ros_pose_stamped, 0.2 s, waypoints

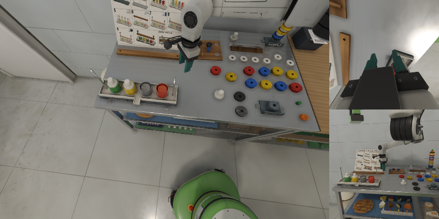R 827 -81 121, 0 0 -100, -100 1 0, 46. Base. Head -24 69. Camera 493 172 583, 33 -15 -93, -41 -91 0
pose: {position: {x: 0.8269, y: -0.0812, z: 0.1212}, orientation: {x: 0.705, y: -0.710, z: 0.000, w: 0.001}}
gripper: {position: 0.0457}
base: {forward: 0.0000, left: 0.0000, turn_left: 0.000}
head: {pan: -0.419, tilt: 1.200}

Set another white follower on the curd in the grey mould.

pose: {position: {x: 0.7496, y: -0.1562, z: 0.1112}, orientation: {x: 0.709, y: -0.705, z: -0.003, w: -0.001}}
base: {forward: 0.0000, left: -0.0001, turn_left: 0.000}
